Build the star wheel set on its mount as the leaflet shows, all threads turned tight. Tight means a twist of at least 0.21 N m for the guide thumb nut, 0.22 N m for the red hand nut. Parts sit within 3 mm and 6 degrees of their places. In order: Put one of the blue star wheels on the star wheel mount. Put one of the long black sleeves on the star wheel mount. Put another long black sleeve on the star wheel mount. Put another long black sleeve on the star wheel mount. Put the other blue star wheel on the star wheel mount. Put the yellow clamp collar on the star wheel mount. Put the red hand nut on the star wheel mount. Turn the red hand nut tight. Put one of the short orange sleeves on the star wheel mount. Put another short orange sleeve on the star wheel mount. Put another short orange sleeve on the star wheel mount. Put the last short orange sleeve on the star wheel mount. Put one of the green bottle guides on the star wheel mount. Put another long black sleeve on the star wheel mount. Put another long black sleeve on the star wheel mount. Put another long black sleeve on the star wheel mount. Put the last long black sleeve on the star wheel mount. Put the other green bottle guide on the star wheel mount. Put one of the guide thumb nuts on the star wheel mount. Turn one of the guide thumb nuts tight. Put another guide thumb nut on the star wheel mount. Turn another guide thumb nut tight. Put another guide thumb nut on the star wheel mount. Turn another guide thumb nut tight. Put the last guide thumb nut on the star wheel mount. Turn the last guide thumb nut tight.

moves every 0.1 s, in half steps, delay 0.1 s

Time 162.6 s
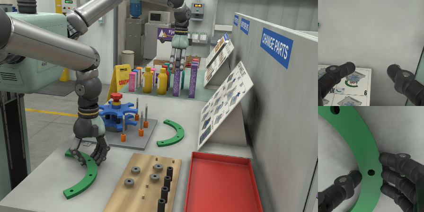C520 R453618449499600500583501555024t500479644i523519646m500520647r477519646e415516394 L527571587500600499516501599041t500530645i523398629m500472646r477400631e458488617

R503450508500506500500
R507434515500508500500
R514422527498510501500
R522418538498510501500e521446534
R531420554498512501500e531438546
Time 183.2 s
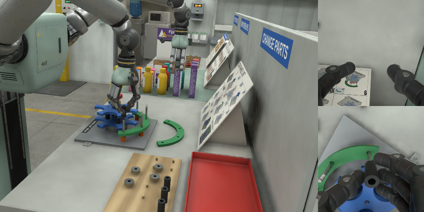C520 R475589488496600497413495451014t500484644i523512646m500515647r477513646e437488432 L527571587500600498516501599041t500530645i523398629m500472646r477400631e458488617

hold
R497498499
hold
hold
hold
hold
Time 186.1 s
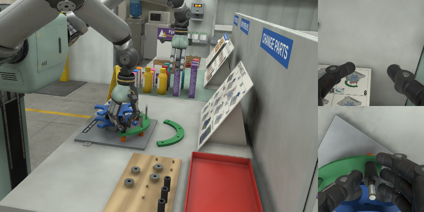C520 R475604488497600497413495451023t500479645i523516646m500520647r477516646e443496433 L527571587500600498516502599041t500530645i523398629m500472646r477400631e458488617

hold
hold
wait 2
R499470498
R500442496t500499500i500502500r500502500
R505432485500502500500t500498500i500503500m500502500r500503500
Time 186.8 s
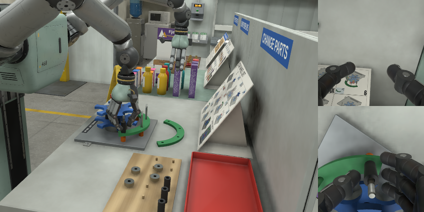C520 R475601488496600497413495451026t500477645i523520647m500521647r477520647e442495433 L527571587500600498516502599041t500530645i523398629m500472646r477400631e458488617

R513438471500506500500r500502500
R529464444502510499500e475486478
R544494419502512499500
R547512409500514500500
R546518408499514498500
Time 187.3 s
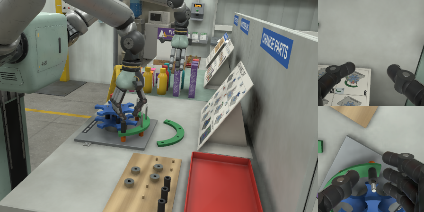C520 R481590476497600498410496457030t500476645i523523647m500523647r477523647e435490427 L527571587500600498516502599041t500530645i523398629m500472646r477400631e458488617

R546520408501514497500
R546522410501514497500
R547522412501514497500e507540474
R547522412499514498500e511540479
R546524410499516498500
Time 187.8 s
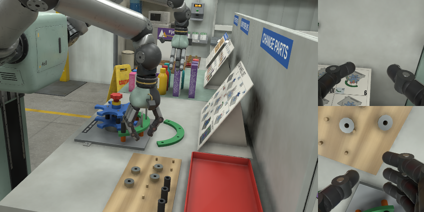C520 R495595452498600499405498469030t500475645i523523647m500523647r477523647e434498418 L527571587500600498516501599041t500530645i523398629m500472646r477400631e458488617

R545524413501514497500
R543522421501512497500e517540494
R537520427499512498500e521540499
R532518438499512498500
R527516445499510498500
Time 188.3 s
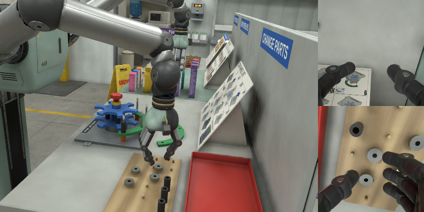C520 R507602429498600500402498482030t500475645i523523647m500523647r477523647e437507415 L527571587500600499516501599041t500530645i523398629m500472646r477400631e458488617

R521510458499506498500
R517508466499506498500
R508504483
hold
hold
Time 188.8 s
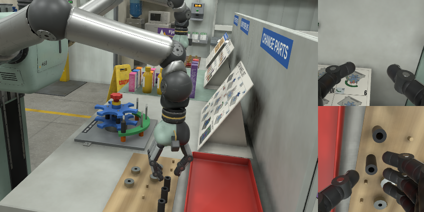C520 R513605418499600500401499488030t500475645i523523647m500523647r477523647e441511417 L527571587500600499516501599041t500530645i523398629m500472646r477400631e458488617

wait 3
R497498502
hold
hold
R498498501
hold
R498500501
R497510502
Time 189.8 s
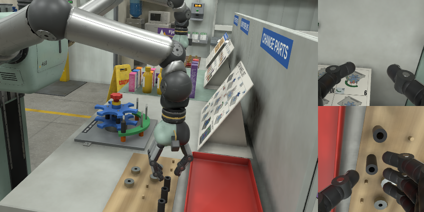C520 R513605419499600500401499488030t500475645i523523647m500523647r477523647e441511417 L527571587500600499516501599041t500530645i523398629m500472646r477400631e458488617

R495522503e506528494
R495528503
R497526499t500502500i500497500m500497500r500498500
R498516501t500505500i500494500m500493500r500495500
R497510502t500505500r500495500
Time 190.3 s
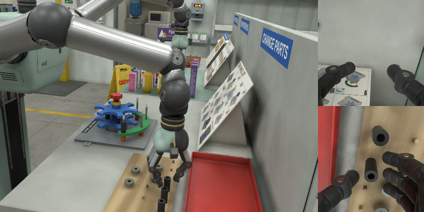C520 R513611419499600500401499488029t500476645i523523647m500523647r477522647e441516416 L527571587500600499516501599041t500530645i523398629m500472646r477400631e458488617

R497504502t500505500i500494500m500493500r500495500
Rt500505500i500495500r500495500
Rt500504499i500497499m500497499r500498499
Rt500501500i500498500m500499499r500499500
Rt500502500i500498500m500497499r500499500
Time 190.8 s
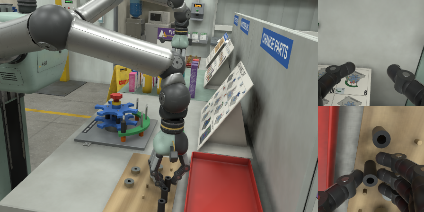C520 R513613419499600500401499488015t500482645i523515647m500515647r477515647e442517415 L527571587500600499516501599041t500530645i523398629m500472646r477400631e458488617

R498498501t500504499i500498500m500495499r500498500
R498494501i500498499m500496499
R497474502t500505498i500498499m500495499r500498499
R495452510500498500500t500504499m500496499
R487446536500494500500t500503499r500499500
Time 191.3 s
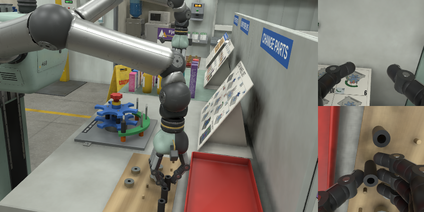C520 R513611419499600500401499488013t500483645i523512646m500514647r477514646e441516416 L527571587500600499516501599041t500530645i523398629m500472646r477400631e458488617

R480450567500490500500t500502499
R473454585500488500500
R472456595500486500500t500501499i500501500r500501500
R471460598500486500500t500501500m500496499
R471464598500486500500e506470529
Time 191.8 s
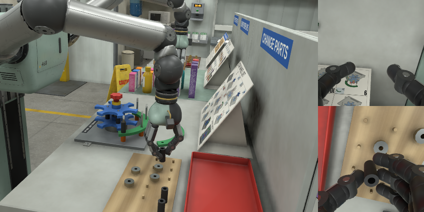C520 R508598437500600500402500479013t500483645i523512646m500515647r477513646e438507416 L527571587500600499516501599041t500530645i523398629m500472646r477400631e458488617

R470466599499486503500t500504499i500499500m500495498r500499500e506458541
R468466600499486503500e510460546
R469468602500488500500e512472542
R469470602500488500500t500503499m500496499e513476544
R470472599501486502500t500502499e510466555
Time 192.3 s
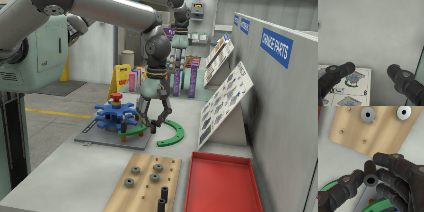C520 R501589464500600498406499467013t500483645i523511646m500514647r477513646e439498426 L527571587500600499516501599041t500530645i523398629m500472646r477400631e458488617

R470474599501486502500i500501500r500501500e511466559
R472476595501488502500t500501500m500496499
R473482590501488502500
R477488576500490500500
R480496562500492500500t500502499
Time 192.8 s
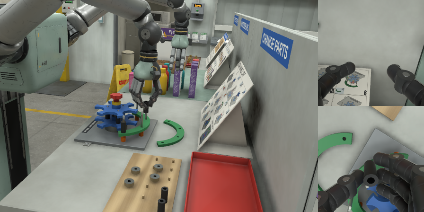C520 R493582491498600498410498456014t500483645i523512646m500514648r477513646e442490440 L527571587500600498516502599041t500530645i523398629m500472646r477400631e458488617

R485508544502494499500
R490516525502496499500
R494514509
Rt500503499
R499498498t500504499i500499500m500496498r500499500
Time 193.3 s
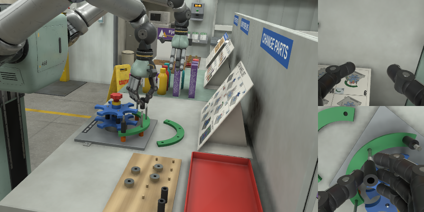C520 R490585501499600498413498451014t500483645i523512646m500514648r477513646e445491446 L527571587500600498516502599041t500530645i523398629m500472646r477400631e458488617

hold
R497498499501500502500
R498504497499500503500t500503499
R498508497497500507500t500502499m500496499
R499508498i500501500r500501500
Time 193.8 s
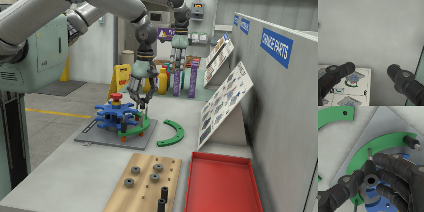C520 R490585501498600498413497451013t500484645i523511646m500514647r477513646e446492446 L527571587500600498516502599041t500530645i523398629m500472646r477400631e458488617

R499506498t500501500
R496506498
R496508498t500502499m500495498
R497508499t500503499
R497508499
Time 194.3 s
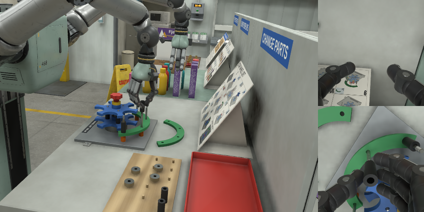C520 R490587501496600497413495451014t500483645i523512646m500514647r477513646e447493447 L527571587500600498516502599041t500530645i523398629m500472646r477400631e458488617

Rt500504499i500499500r500499500
hold
hold
hold
Rt500502499m500496499
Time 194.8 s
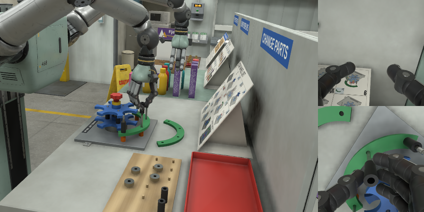C520 R490589501496600497413495451013t500484645i523511646m500514647r477513646e447494447 L527571587500600498516502599041t500530645i523398629m500472646r477400631e458488617

R498498497i500501500r500501500
hold
Rt500501500m500496499
Rt500502499
Rt500503499i500499500m500495498r500499500
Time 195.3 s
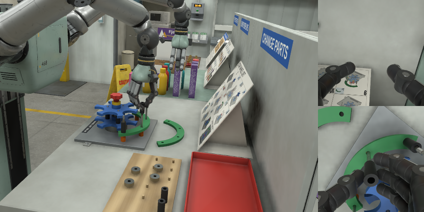C520 R490589501496600497413495451014t500483645i523512646m500514647r477513646e447493447 L527571587500600498516502599041t500530645i523398629m500472646r477400631e458488617

R496500498
R496508498
R497520499
R497532499
R497542499
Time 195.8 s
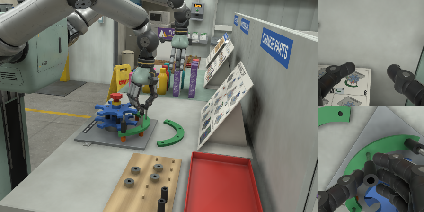C520 R490592501496600497413495451013t500483645i523511646m500514647r477512646e448495447 L527571587500600498516502599041t500530645i523398629m500472646r477400631e458488617

R496548498m500496499e514522508
R498544497i500501500e513520506
R496530498r500501500
R496518498t500502499m500497499
Rt500501500i500499500m500499500r500501500
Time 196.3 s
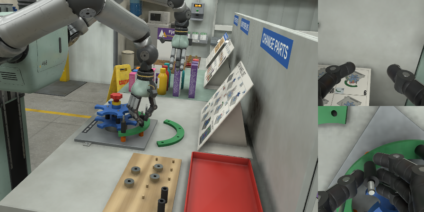C520 R490602501495600497413495451013t500483645i523512646m500514647r477513646e451500447 L527571587500600498516502599041t500530645i523398629m500472646r477400631e458488617

Rt500499500i500499500m500501500
R499498498i500501500
Rt500499500m500501500r500501500
Rt500499500i500502500m500501500
Rt500497500i500504500m500503500r500503500
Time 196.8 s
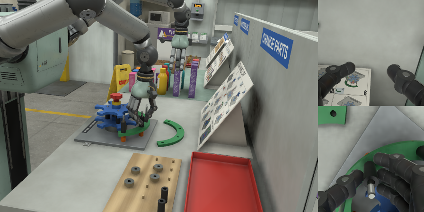C520 R490603501495600497413495451016t500482645i523512646m500515647r477514646e451501447 L527571587500600498516502599041t500530645i523398629m500472646r477400631e458488617

Rt500495499i500507500m500506499r500506500
Rt500496500i500507501
Rt500498500r500505501
hold
hold
R496468498i500501500
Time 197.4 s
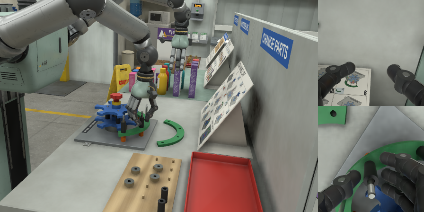C520 R490603501496600497413495451026t500478645i523520647m500521646r477520647e451501447 L527571587500600498516502599041t500530645i523398629m500472646r477400631e458488617

R497440495t500498500i500502500m500501500r500502500
R501430478499510498500i500503500m500502500
R506440454499524498500i500502500
R515468425499538498500m500501500
R520496403499548498500
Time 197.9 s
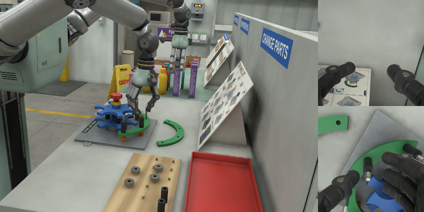C520 R491590496496600497409496459029t500476645i523523647m500523646r477522647e447494443 L527571587500600498516502599041t500530645i523398629m500472646r477400631e458488617

R521512393499554498500
R521516393499554498500
R520516396501554497500e482520448
R518516397499554498500
R520516396498554497500
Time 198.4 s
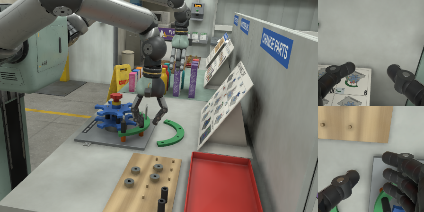C520 R497592469497600499400497506030t500476645i523523647m500523646r477523647e441499427 L527571587500600499516501599041t500530645i523398629m500472646r477400631e458488617

R520518396498552497500
R521520393499554498500
R520520396501554497500
R520520396501554497500
R519520398499552498500
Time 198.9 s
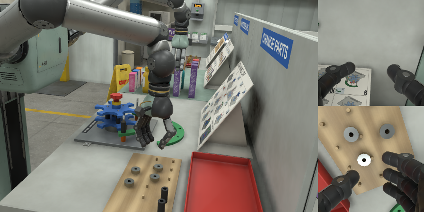C520 R504597440498600500416498555030t500476645i523523647m500523646r477523647e437506415 L527571587500600498516502599041t500530645i523398629m500472646r477400631e458488617

R519520406499548498500e506522494
R518518411499546498500
R516514424498540497500
R512514436499534498500
R508510448499528498500
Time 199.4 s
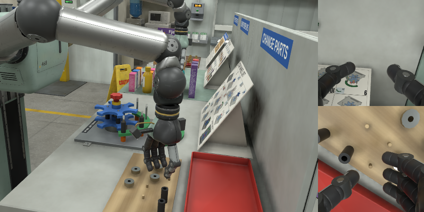C520 R509603415499600500448499586030t500476645i523523647m500523646r477523647e437513412 L527571587500600499516501599041t500530645i523398629m500472646r477400631e458488617

R507506462499520498500
R503502479499510498500
R499500494
hold
R497498502500500500500
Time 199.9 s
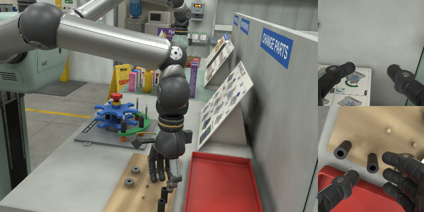C520 R511605406500600500463499593030t500476645i523523647m500523646r477523647e438516412 L527571587500600499516501599041t500530645i523398629m500472646r477400631e458488617

hold
R498500501
R498512501
R499524503
R498528501
R498524501t500502500i500498500m500499500r500497500
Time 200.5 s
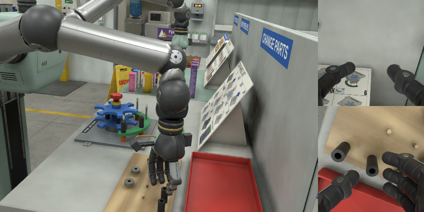C520 R511608406499600501463499593030t500476645i523523647m500523646r477523647e439517412 L527571587500600499516501599041t500530645i523398629m500472646r477400631e458488617

R496518500t500505500i500494500m500495500r500494500
R497510502
R498504501t500505500i500494500m500495500r500494500
Rt500505500i500496500m500495500
Rt500501500i500499500m500499500r500499500
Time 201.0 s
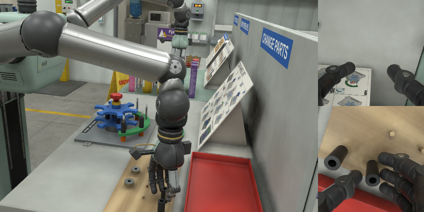C520 R511613406500600501463499593021t500480645i523517647m500518646r477517647e439520411 L527571587500600499516501599041t500530645i523398629m500472646r477400631e458488617

Rt500504499i500497499m500498500r500497499
Rt500504499i500497499m500498499r500497499
hold
Rr500498499
Ri500499500m500497500
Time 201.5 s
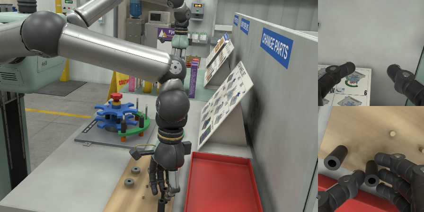C520 R512613406500600501463499593015t500484644i523513646m500516646r477513646e439520411 L527571587500600499516501599041t500530645i523398629m500472646r477400631e458488617

R498498504i500499500
Rm500497499r500499500
Rt500502499i500499500m500496499
R497498502
Rm500497499
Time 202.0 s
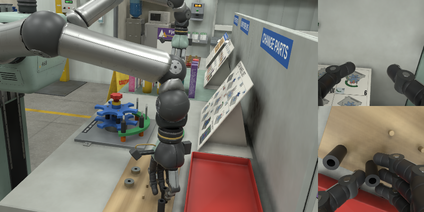C520 R512613406500600501463499593014t500485644i523512646m500516647r477511646e439520411 L527571587500600499516501599041t500530645i523398629m500472646r477400631e458488617

hold
R497486502
R496462505
R495450522500502500500
R491454553
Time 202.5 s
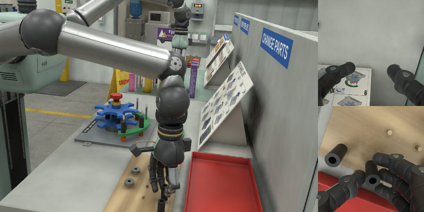C520 R511609407500600501463499593014t500485644i523511646m500516647r477511646e439518411 L527571587500600499516501599041t500530645i523398629m500472646r477400631e458488617

R488460578500502500500
R483464590500504500500e500474512
R483466598e503466520
R481470599501502502500m500496499e507466526
R482472600503504501500e512474528
